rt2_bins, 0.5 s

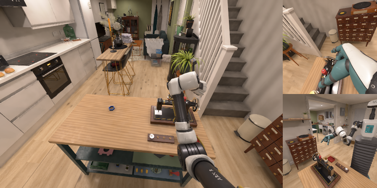R 580 -417 372, 74 -11 -67, -24 -96 -10, 72, tips 15 -12 123, 15 106 124, 6 43 74, -10 40 66, -21 39 60. Base. Head -9 37. Camera 81 -15 748, 78 -13 -61, -16 -99 0

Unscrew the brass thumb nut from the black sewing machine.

0 128 128 128 128 128 128 65 128 128 128 128 128 128 128 128 128 128 128 128 128 128 128 177 191 127 128 128
